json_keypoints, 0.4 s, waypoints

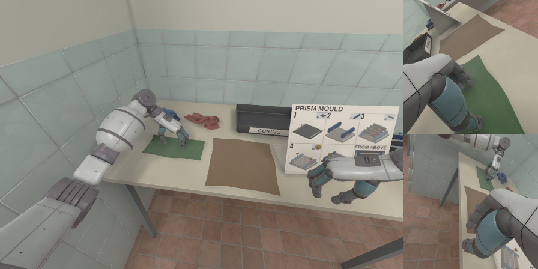R 483 -330 161, 0 1 -100, 44 90 1, 24, tips 22 36 153, 30 80 154, 6 81 154. L 788 212 30, -1 0 -100, 6 100 0, 69, tips 21 -13 153, 30 -103 154, 6 -103 154. Base. Head 6 40. Camera 211 8 588, 76 7 -64, 10 -100 0
{"right": {"points": [483.6, -331.0, 281.3, 473.4, -349.9, 161.2, 492.9, -310.1, 161.4], "thumb": [21.7, 35.8, 153.2], "index": [29.5, 80.3, 154.2], "middle": [5.8, 80.7, 154.5]}, "left": {"points": [789.5, 211.9, 150.4, 791.1, 257.0, 30.6, 785.7, 167.9, 30.3], "thumb": [21.3, -13.5, 152.9], "index": [29.8, -103.1, 154.3], "middle": [5.6, -103.2, 154.2]}, "base": [0.0, 0.0, 0.000], "head": [0.098, 0.699]}

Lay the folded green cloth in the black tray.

{"right": {"points": [483.6, -331.0, 281.3, 473.4, -349.8, 161.2, 492.8, -310.2, 161.5], "thumb": [21.7, 35.9, 153.2], "middle": [5.9, 80.7, 154.5]}, "left": {"points": [789.2, 211.9, 141.3, 790.8, 257.2, 21.5, 785.3, 167.7, 21.1], "thumb": [21.4, -13.2, 152.9], "index": [29.7, -103.3, 154.3], "middle": [5.6, -103.4, 154.2]}, "base": [0.1, 0.2, 0.000]}
